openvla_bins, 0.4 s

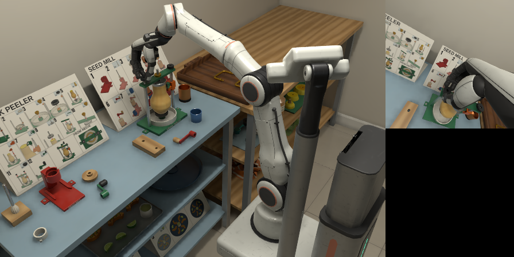R -190 -209 1512, -7 85 52, -72 -40 56, 20, tips 22 46 177, 34 89 178, 8 86 177, -15 61 80, -31 59 72. Base. Camera 985, -4 -80 -59

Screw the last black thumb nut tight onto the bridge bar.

129 132 132 128 128 128 10 128 128 128 128 128 128 128 128 128 128 128 128 128 128 128 128 128 128
